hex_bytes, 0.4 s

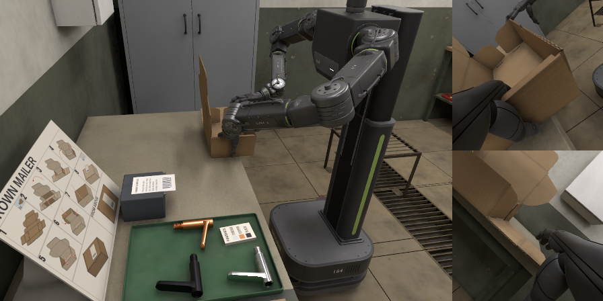R 90 591 1360, -51 84 -20, -78 -54 -31, 81, tips 11 -31 90, 18 111 90, 3 110 91, -11 108 90, -26 102 74. L 31 583 981, 2 100 -3, 21 -4 -98, 5, tips 14 -29 105, 17 -46 104, 4 -47 105, -10 -49 102, -24 -47 92. Base. Camera 1398, 1 51 86, 100 -2 0

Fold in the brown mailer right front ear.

7C36909046128517A60008107F97FD8008008008008008008008008007FE80A7F280480280A7C88037F1FE8800800800800800800800800800800800800800800800800800800
